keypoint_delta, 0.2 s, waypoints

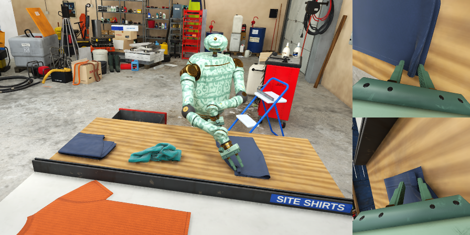R 385 840 1240, 49 74 -46, -78 60 14, 34. L 339 846 1657, 32 95 -3, -94 32 11, 36. Base. Camera 1697, 1 40 92, 100 -3 0

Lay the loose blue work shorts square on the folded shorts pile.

R486493503496504500495502500 L504498501468501502472515502 B500500500
